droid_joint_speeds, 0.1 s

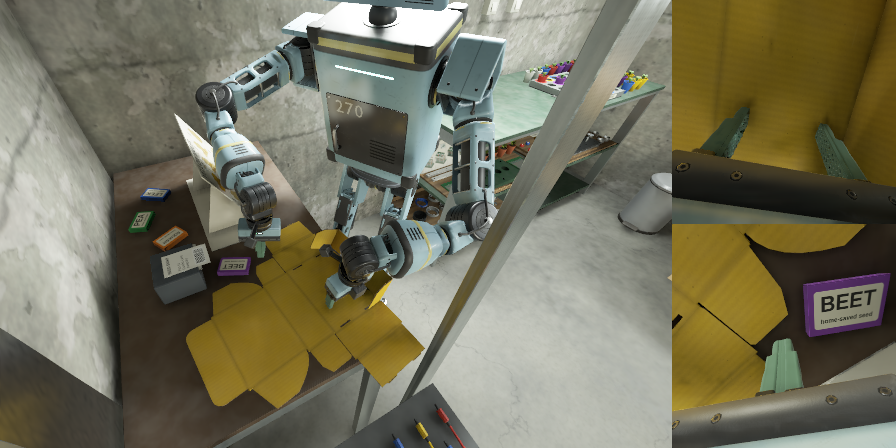R joints 91 20 -109 84 74 -71 29, 481 -111 26, 7 -11 -99, 65 -75 12, 0. L joints 51 27 -48 85 57 -92 -72, 467 167 17, -8 -20 -98, -93 36 0, 78. Torso joints 496. Base. Camera 870 388 719, -62 -38 -69, -54 84 2

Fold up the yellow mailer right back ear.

[-0.11, -0.16, 0.02, -0.28, 0.00, 0.05, -0.10, 1.00, 0.01, -0.01, 0.00, -0.03, 0.00, 0.00, -0.01, 0.29, 0.000, 0.000, 0.000, 0.00]
